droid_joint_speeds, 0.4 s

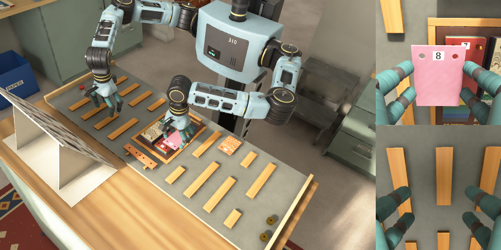R joints 108 38 -111 79 106 -83 128, 554 -218 91, 0 0 -100, 0 -100 0, 62, tips 18 -39 131, 19 39 131, -19 39 131, -19 -39 131. L joints 90 27 -86 90 -90 94 -26, 492 77 82, 0 1 -100, 1 -100 -1, 53, tips 19 34 131, 19 -35 131, -19 -35 131, -19 34 131. Torso joints 655. Base. Camera 1044 506 862, -57 -40 -71, -63 78 6

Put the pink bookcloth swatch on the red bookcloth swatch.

[0.00, 0.00, 0.00, 0.00, 0.00, 0.00, 0.00, 0.45, 0.000, 0.000, 0.000, 0.000, 0.000, 0.000, 0.000, 0.000, 0.000, 0.000, 0.000, 0.000, -0.04, -0.16, -0.03, -0.03, -0.03, -0.04, 0.13, 0.66, 0.000, 0.000, 0.000, 0.000, 0.000, 0.000, 0.000, 0.000, 0.000, 0.000, 0.000, 0.000, 0.000, 0.000, 0.000, 0.000]
